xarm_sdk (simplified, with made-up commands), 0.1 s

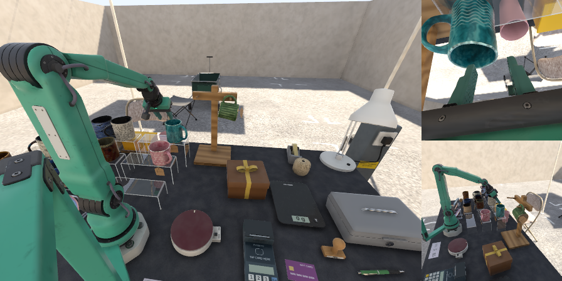R 336 288 274, 43 37 -83, -71 70 -6, 46. Camera 35 -449 609, 53 67 -52, 79 -62 0
arm.set_servo_cartesian([336.1, 287.7, 273.7, -176.1, 34.0, -132.5])
arm.set_gripper_position(353)

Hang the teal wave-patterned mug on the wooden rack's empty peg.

arm.set_servo_cartesian([337.4, 297.2, 253.0, -179.4, 32.1, -137.3])
